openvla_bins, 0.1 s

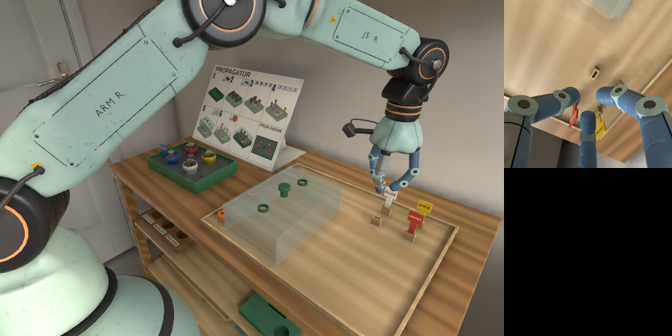R 284 33 627, 1 87 49, 69 -36 62, 22, tips 0 -19 146, 16 9 146, -16 9 146. Base. Camera 474, -3 -87 -49

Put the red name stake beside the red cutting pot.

140 134 123 128 128 128 39 128 128 128 128 128 128 128 128 128 128 128 128
